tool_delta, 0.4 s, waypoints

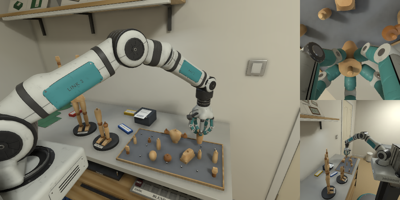R 235 484 675, 0 100 0, 26 0 96, 27, tips 0 -22 146, 22 -7 146, 13 17 146, -12 17 146, -20 -7 146. Camera 600, -2 41 91, 100 4 0

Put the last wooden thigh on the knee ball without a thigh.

R576455464500500499485t500511494i484505491m490487491r509486491l516506491
